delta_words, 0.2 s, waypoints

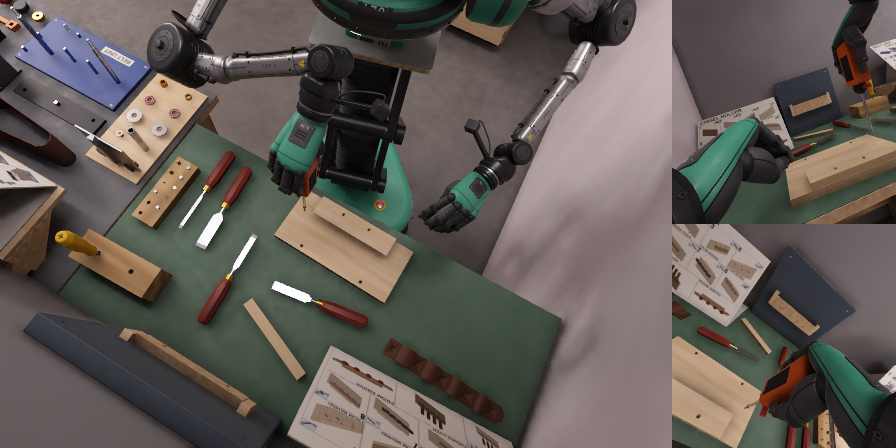R -36 678 322, -4 100 -9, -49 -10 -87, 36, tips 14 15 124, 19 66 125, 3 66 125, -14 63 121, -28 61 109. L 222 788 296, -66 69 -30, 38 64 67, 0, tips 13 -49 121, 22 -49 125, 3 -49 124, -13 -51 122, -28 -53 110. Base. Camera 1732, 3 94 33, 100 -4 0

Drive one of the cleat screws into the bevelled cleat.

R right 136 down 2 near 32 tipaway 1 tipright 1 close 14t501539489i501474490m501484492r501492497l500500500 L right 0 tipaway 0t507469480i496521488m501510494r500499500l500500500 B500500500
